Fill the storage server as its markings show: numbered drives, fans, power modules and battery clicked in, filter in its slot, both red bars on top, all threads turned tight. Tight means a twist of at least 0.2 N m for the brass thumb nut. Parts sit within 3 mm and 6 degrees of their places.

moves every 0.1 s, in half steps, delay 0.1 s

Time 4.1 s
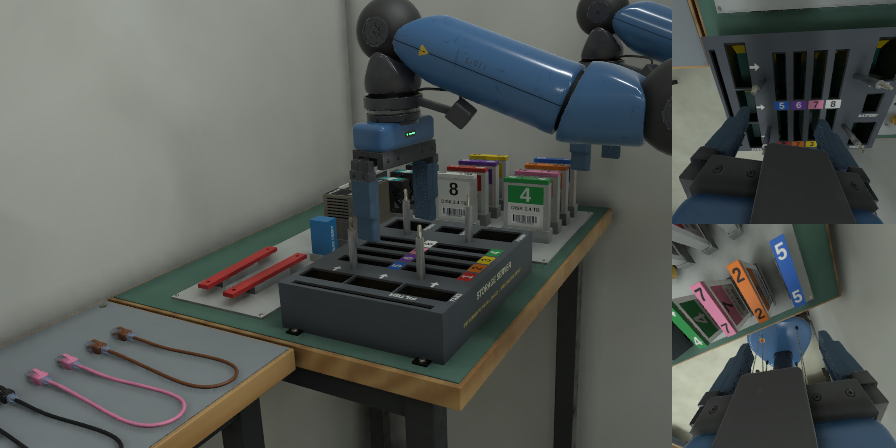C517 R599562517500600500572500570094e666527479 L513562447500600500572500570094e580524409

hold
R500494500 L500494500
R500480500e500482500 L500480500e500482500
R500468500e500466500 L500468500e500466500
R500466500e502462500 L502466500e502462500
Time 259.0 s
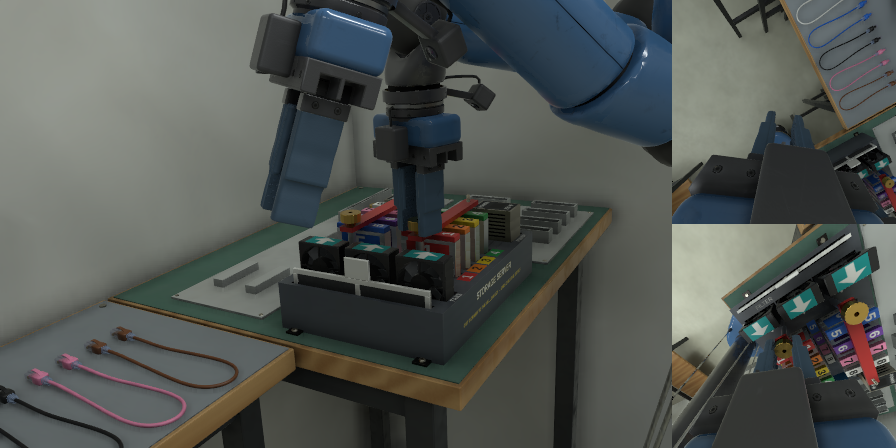C517 R519559434501600500458501591025e593509463 L488531361468594490471500596025e570522386

R498496498502604500500
R498496498502602500500
R498496500500604502500
R498496500500604502500
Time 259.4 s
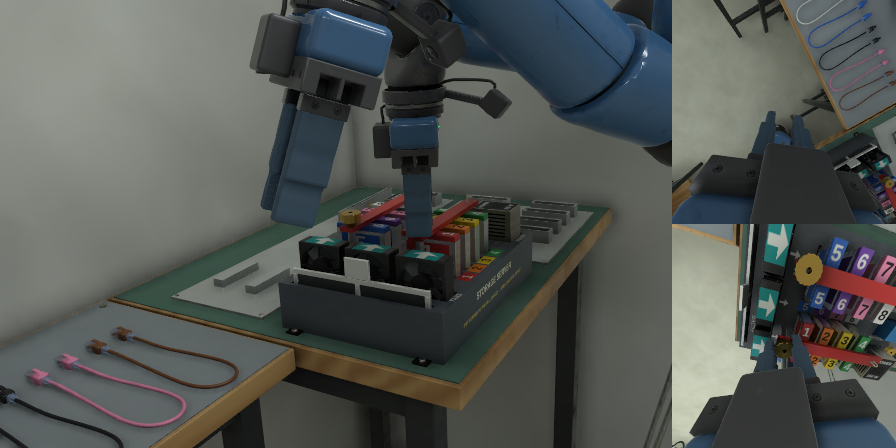C517 R519559434501600500534500594025e593509463 L488531361468594490471500596025e570522386

R498496500500604502500
R498496500500604500500
R498496500500604500500
R498496500500602500500
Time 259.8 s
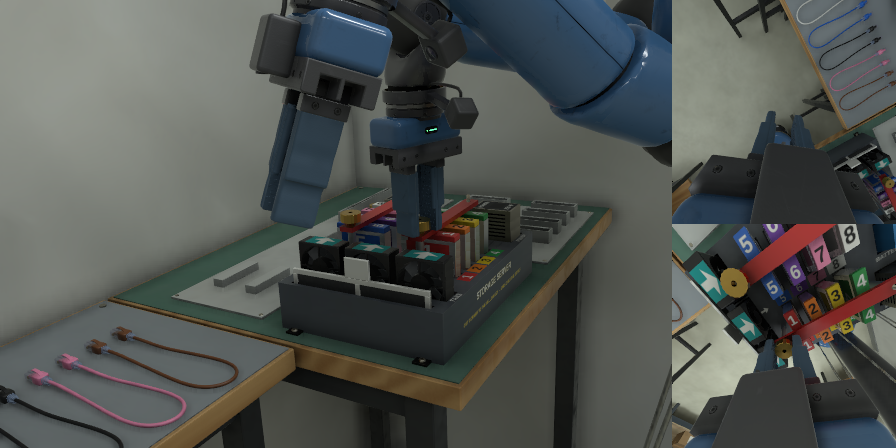C517 R519559434501600500591500543025e592509463 L488531361467594490471500596025e570522386

R498496500500602500500
R498496500502602500500
R498496500502602500500
R498496500500600502510
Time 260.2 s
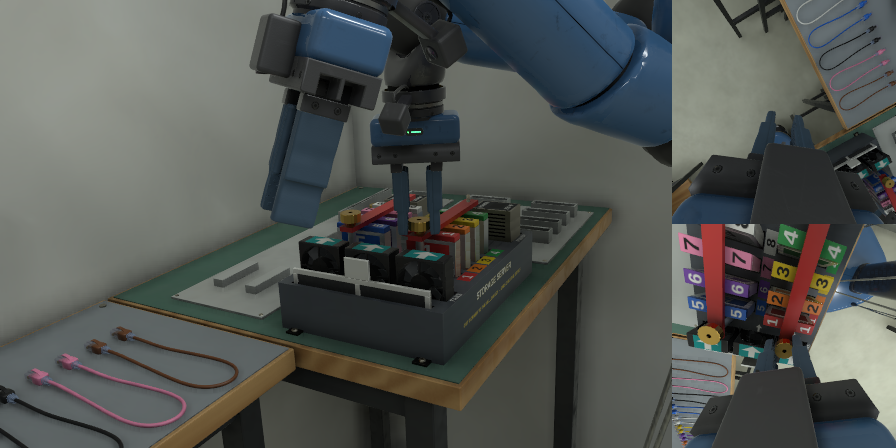C517 R518559434501600500594499467025e592508462 L488531361467594490471500596025e570522386

R498496500500592502508
R498496500500572500500
R498496500500514500500
R502500500500452500500
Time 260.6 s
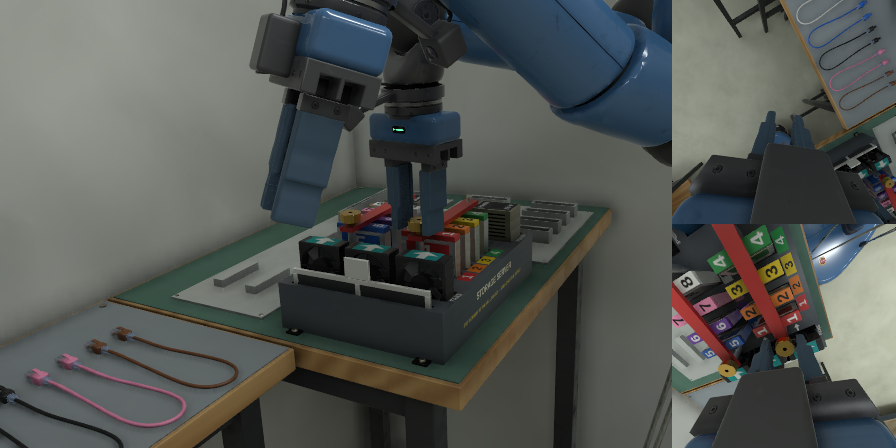C517 R518559434500600500571499429035e592508462 L488531361467594490471500596025e570522386

R502500500500416500500
R502500500500402500500
R500500500500398500500
R500500500500398500500
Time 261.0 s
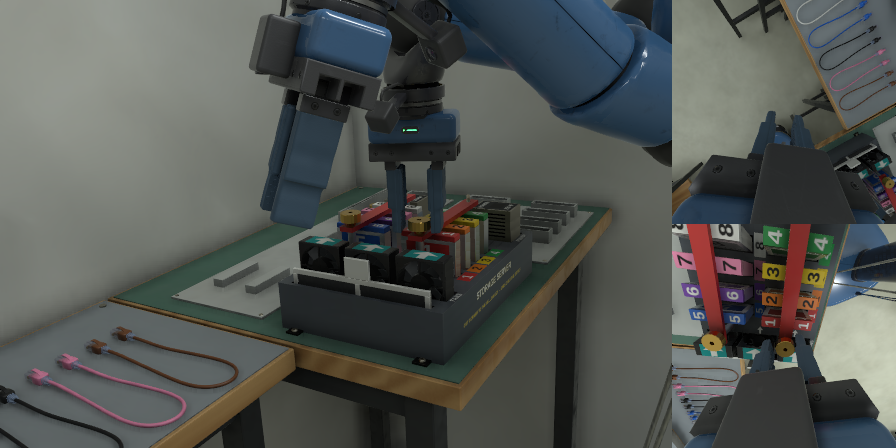C517 R518559434500600500600500492033e592508462 L488531361468594490471500596025e570522386

R500500500500398500500
R502500500500398500500
R502500500500398500500
R500500500500398500500
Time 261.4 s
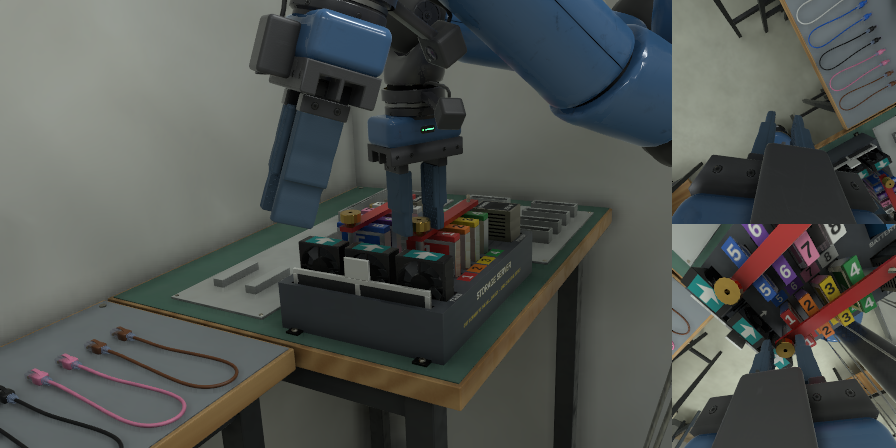C517 R518559434500600500577500564033e592509462 L488531361468594490471500596025e570522386

R500500500500398500500
R500498500500398500500
R500498500500398500500
R500500500500398500500
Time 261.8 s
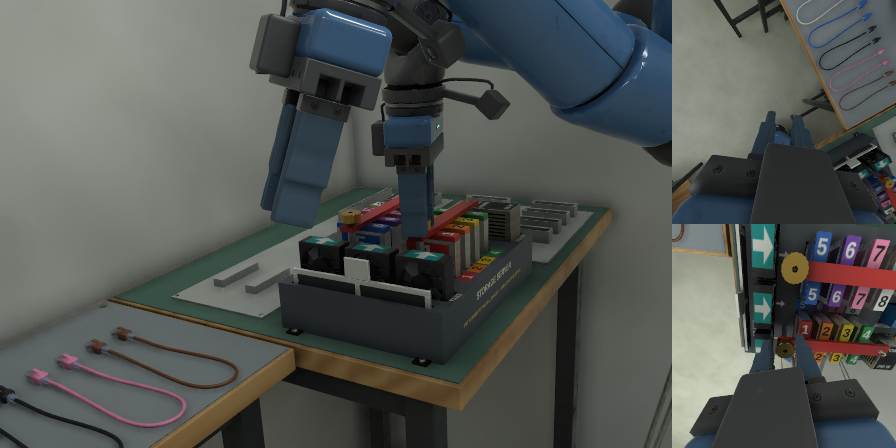C517 R518559434500600500510500600033e592509462 L488531361468594490471500596025e570522386

R500500500500398500500
R502500500500398500500
R500498500500398500500
R500498500500396500500
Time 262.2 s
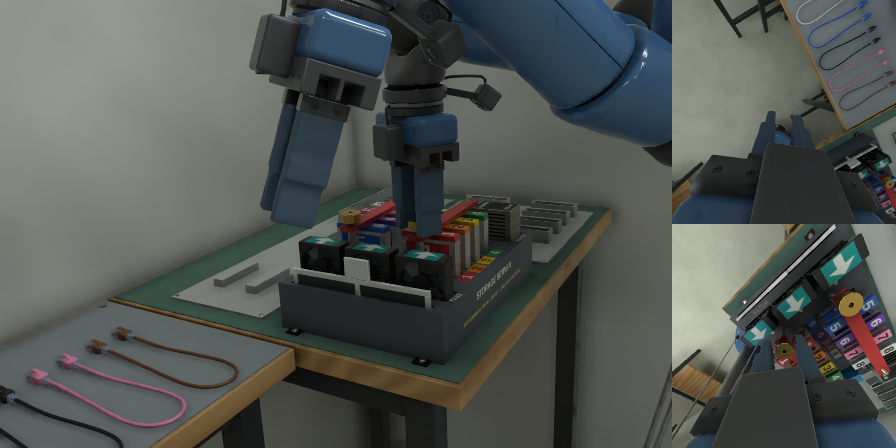C517 R518559434500600500437500578033e592509462 L488531361468594490471500596025e570522386

R500500500500398500500
R500500500500398500500
R500500500500398500500
R500500500500398500500
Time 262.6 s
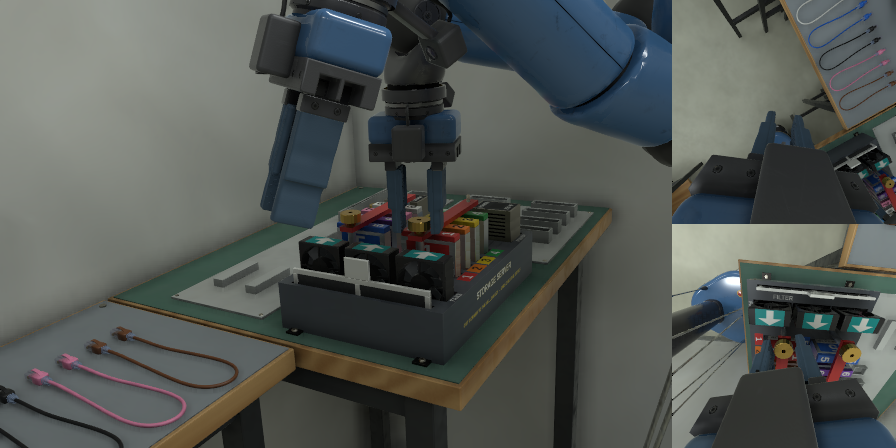C517 R518559434500600500401500511033e592509462 L488531361468594490471500596025e570522386

R502500500500398500500
R502498500500398500500
R500498500500398500500
R500500500500398500500
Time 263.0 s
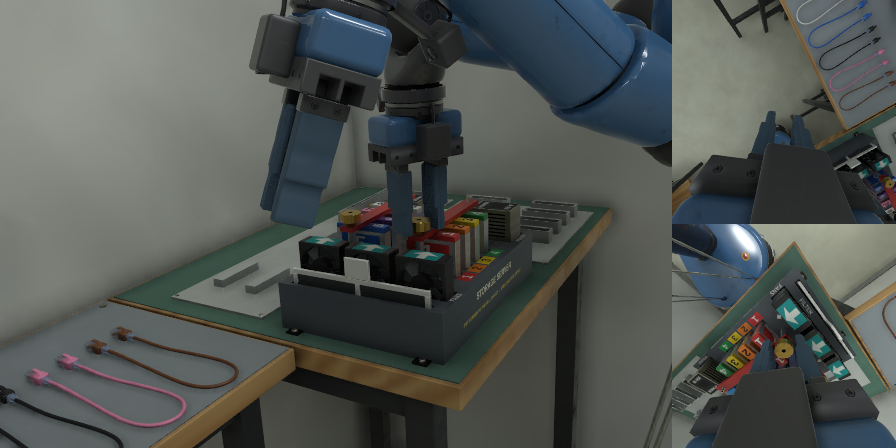C517 R518559434500600500421500438033e592509462 L488531361468594490471500596025e570522386

R500500500500396500500
R500500500500398500483
R500498500500410500500
R500498500500424500500
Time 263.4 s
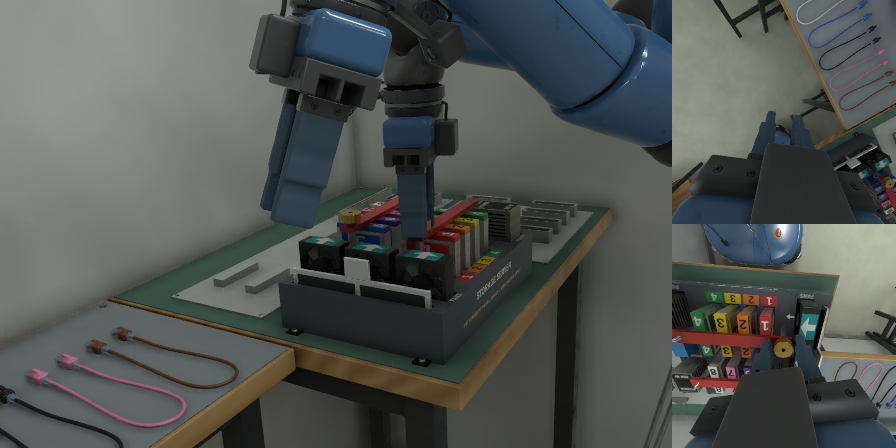C517 R518559434500600500484500401033e592508462 L488531361468594490471500596025e570522386

R500500500500454500500
hold
hold
hold
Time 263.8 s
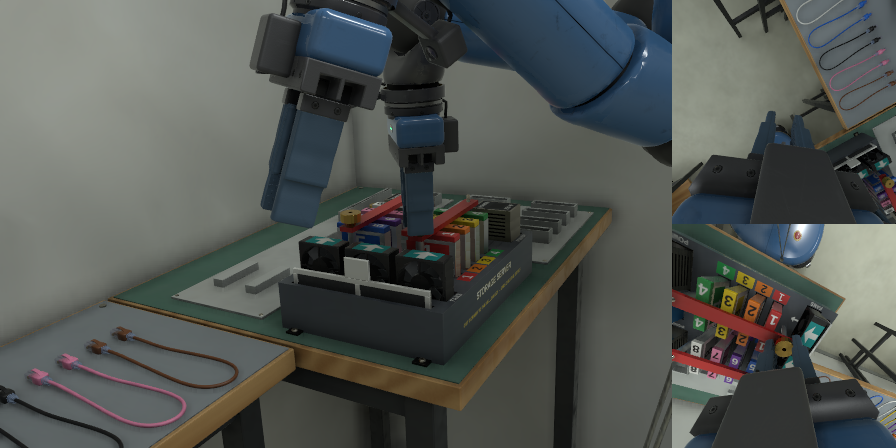C517 R518559434500600500505500400025e592508462 L488531361467594490471500596025e570522386

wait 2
R500500500500532500500
R500500500500568500500
R500500500500588500500
R500500498500598500500
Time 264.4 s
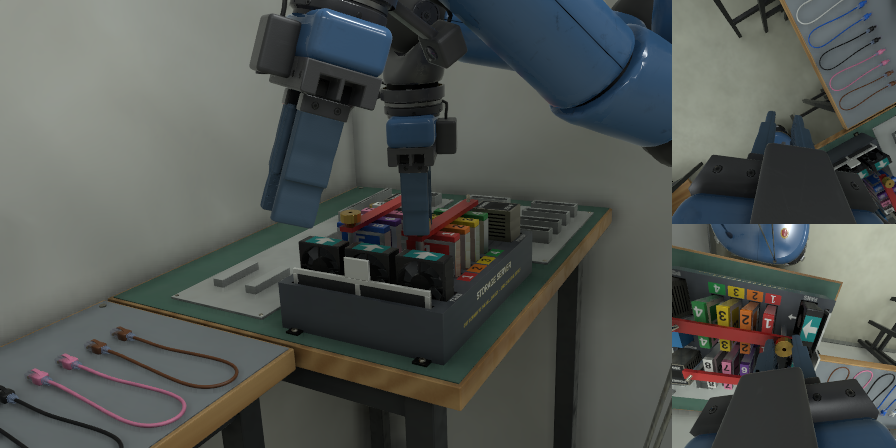C517 R518559434501600500463500407025e592508462 L488531361468594490471500596025e570522386

R500500498500604500500
R500500498500604500500
R500500498500604500500
R500500498500604500500
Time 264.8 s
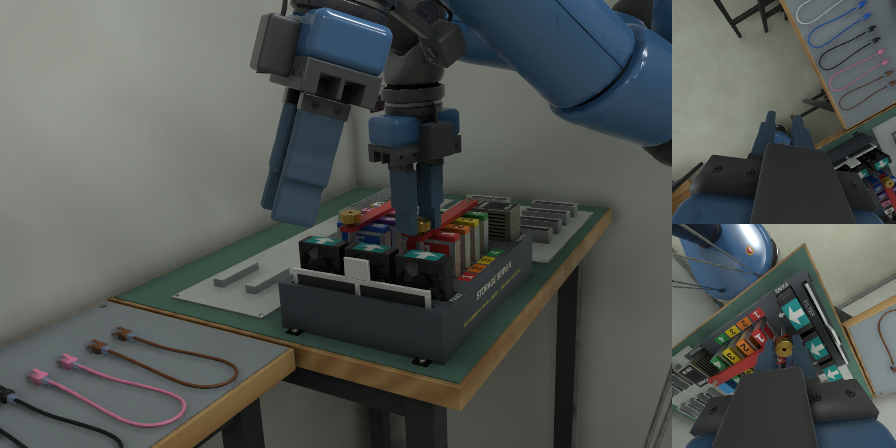C517 R518559435500600500408500461025e592509463 L488531361467594489471501596025e570522386

R500500496500604500500
R498500496502604500500
R498500496500604500500
R498500496500604500500
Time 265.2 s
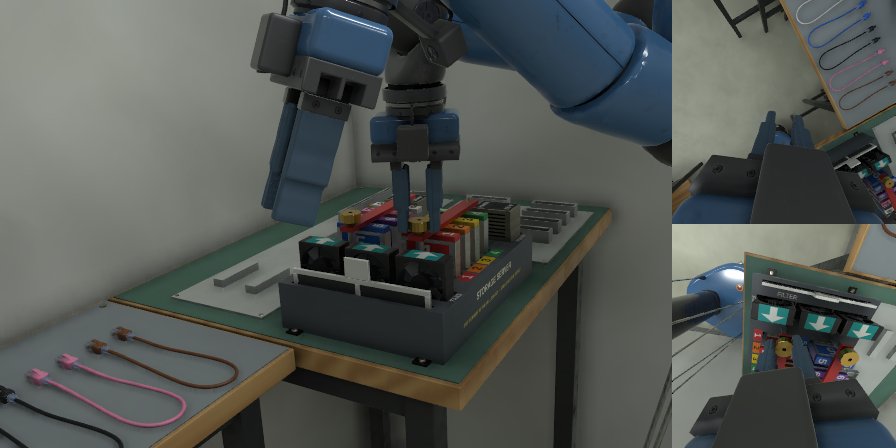C517 R519559435501600500408500538025e592509463 L488531361467594489471501596025e570522386

R496500496500604500500
R496500496500602502500
R496500498500604502500
R496500498500604502500
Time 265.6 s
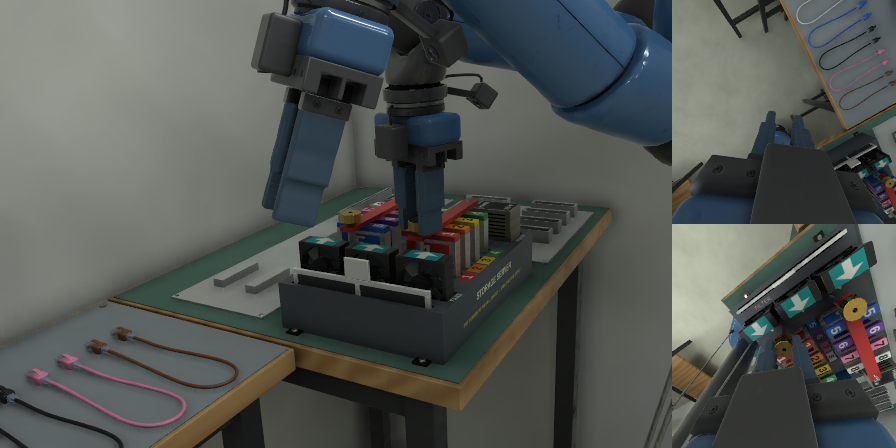C517 R519559434501600500462500593025e592509463 L488531361467594489471500596025e570522386

R496500498500604502500
R496500498500604502500
R496500498500604500500
R496500500502604500500
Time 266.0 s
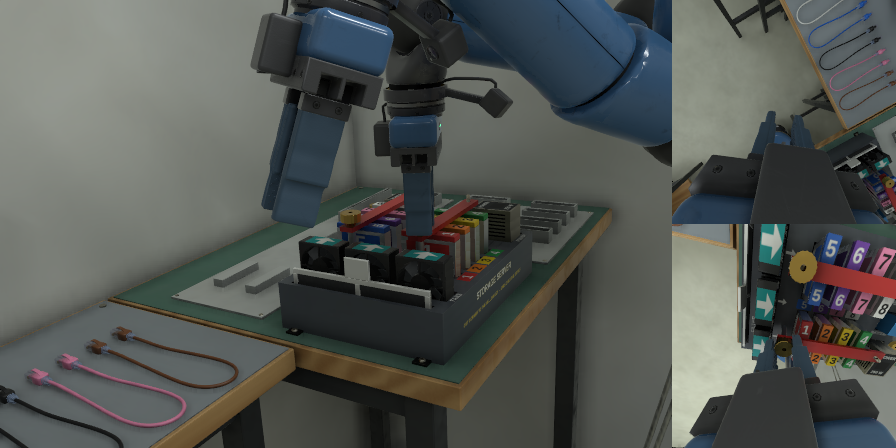C517 R519559434501600500538500592025e593509463 L488531361467594490471500596025e570522386

R496500500502596500500
R498500500500580500500
R498498498500548502500
hold
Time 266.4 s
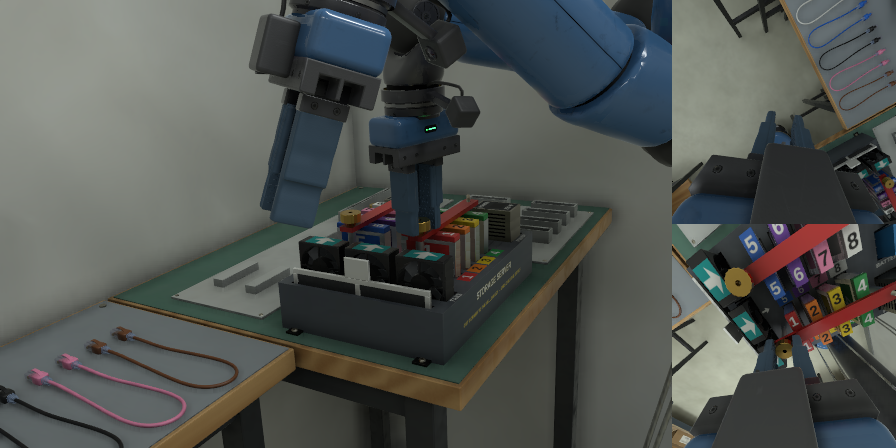C517 R518559435500600500582499557024e592508462 L488531361468594490471501596025e570522386

hold
hold
R500498496498528500500
R500498496498560500500
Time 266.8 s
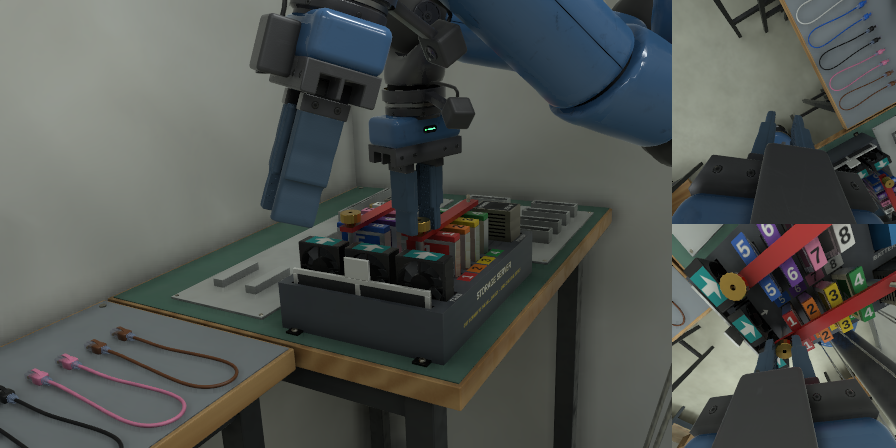C517 R518559435500600500587500550024e592509463 L488531361468594489471501596025e570522386

R498498498500580500500
R498498498500588500500
R498498498500584502500
R498498498500572502500
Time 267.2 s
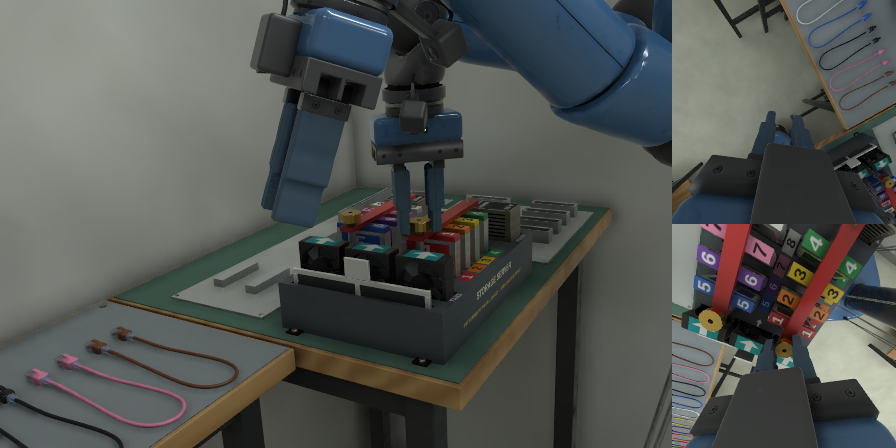C517 R518559434500600500600500492026e592509462 L488531361467594490471500596025e570522386

R498498500500544500500
hold
hold
R498500500500502500510
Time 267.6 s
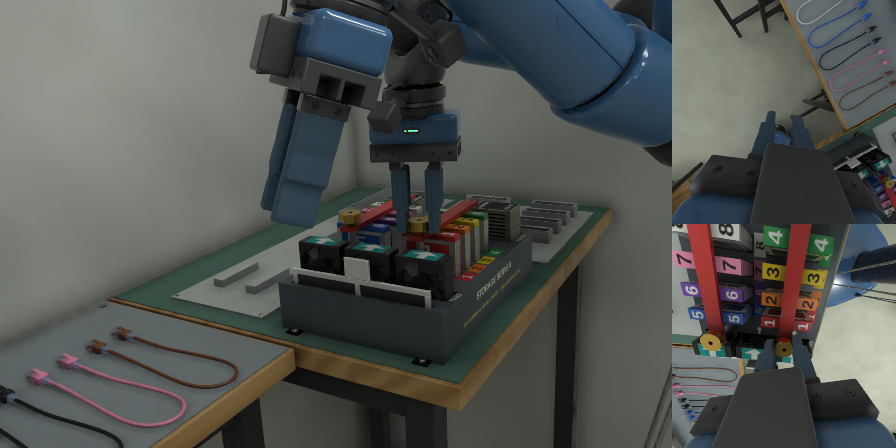C517 R518559434500600500596500474025e592509462 L488531361467594490471500596025e570522386

R498500500500500500508
hold
hold
hold
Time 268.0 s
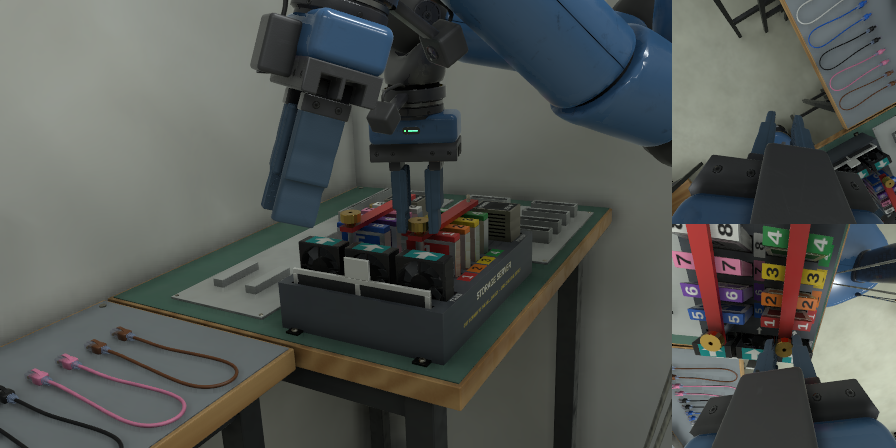C517 R518559434500600500596500473035e592508462 L488531361467594490471500596025e570522386

hold
R502496500
R502484500
R504474502500498500500
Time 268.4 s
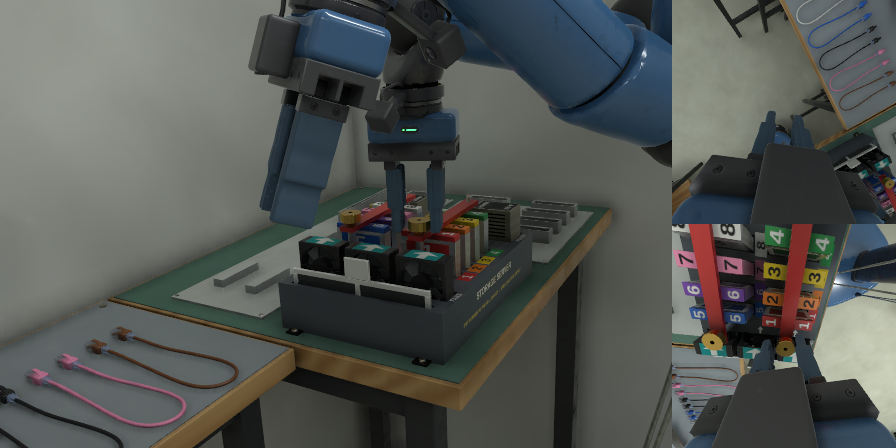C517 R518557434500600500596500474033e592508462 L488531361468594490471500596025e570522386

R510472512500480500500
R518478524500460500505
R528486536500442500500
R536492546500428500500
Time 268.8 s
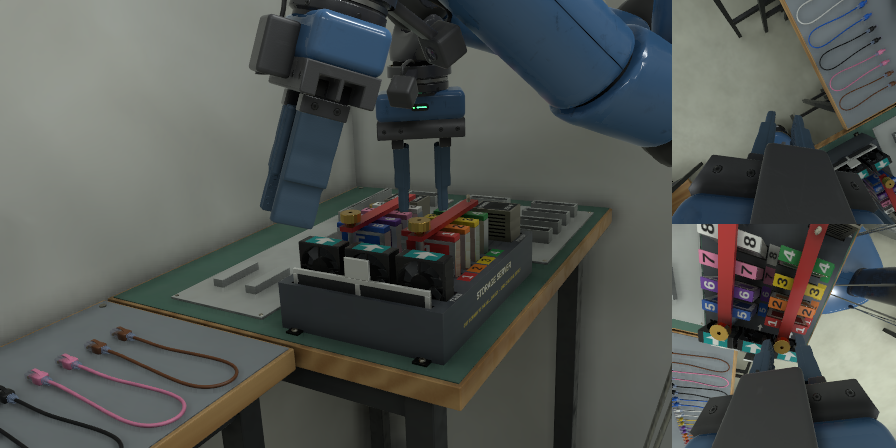C517 R522552439500600500600500501033e596511465 L488531361468594490471500596025e570522386

R538496550500422500500
R538498550500420500500
R538500548502420500500
R538502546502420500500
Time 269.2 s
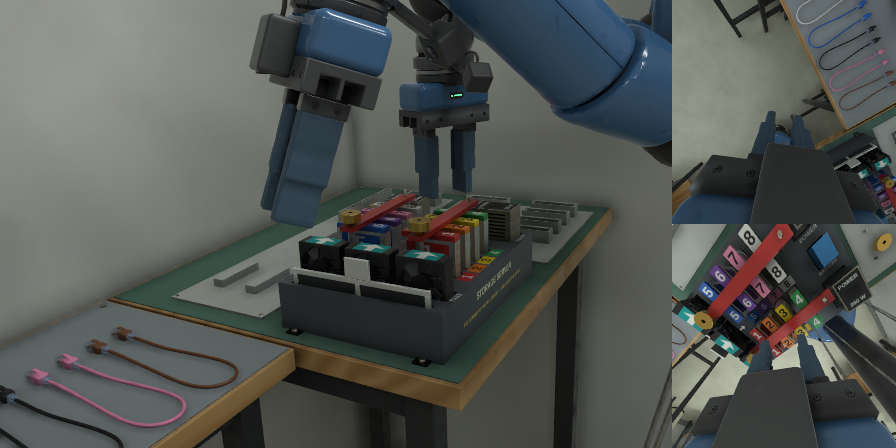C517 R530552450499600500582501557038e604516470 L488531361468594490471500596025e570522386

R538502546500418502500
R536502548500420504500
R536502548502420506500
R538504550504420506500
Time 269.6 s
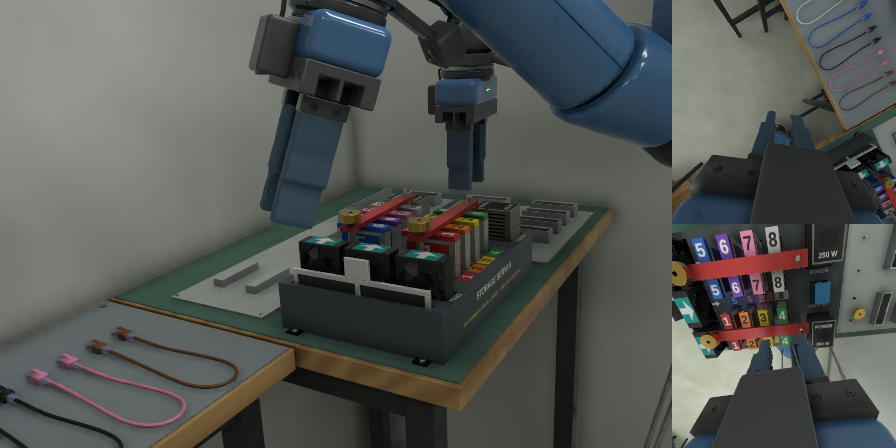C517 R538552460496600499534502594038e615519475 L488531361468594490471500596025e570522386

R538504550504420504500
R538504548504420502500
R538506546506420500500
R536508548506420498500
